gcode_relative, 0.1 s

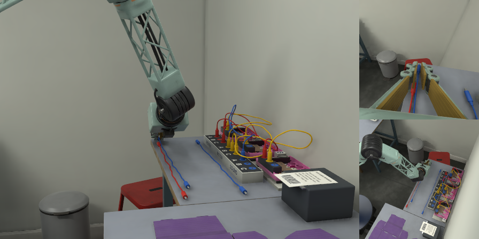R 731 683 31, -3 86 -50, 100 3 0, 10. Base. Camera 550 -659 385, 19 96 -21, 98 -19 0

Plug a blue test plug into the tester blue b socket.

G91 G1 X-0.7 Y-3.3 Z11.8 A-2.1 B-0.1 C1.5 S0.0
